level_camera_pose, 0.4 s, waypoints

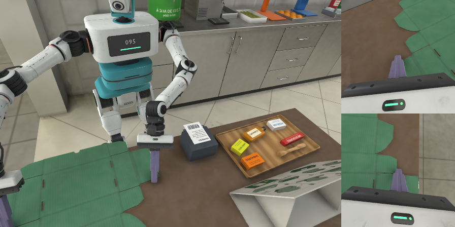R -442 683 222, 13 88 -45, -96 0 -28, 0. L -16 685 399, 2 78 -62, -100 0 -4, 0. Base. Camera 1502, 4 67 74, 100 -6 0
R390671306513588455404500472000 L496671350502578438400500496000 B500500500

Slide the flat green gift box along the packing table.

R400672322514593465407500462000 L506672366504592461400500490000
